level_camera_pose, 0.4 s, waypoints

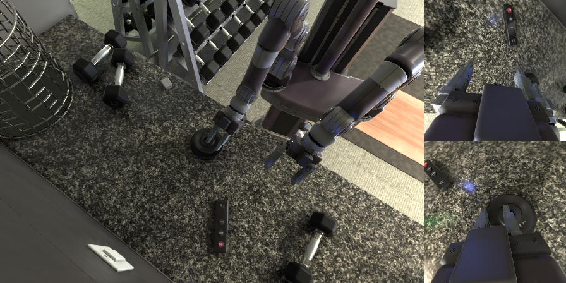R 55 832 389, -49 66 -58, -76 1 65, 36. L 261 726 247, -46 81 -36, -86 -31 40, 94. Camera 1744, 5 90 43, 100 -6 0
R514708347451566442424501565036 L565682312454581464414469540094

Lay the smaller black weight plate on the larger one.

R514711347451566443424500565026
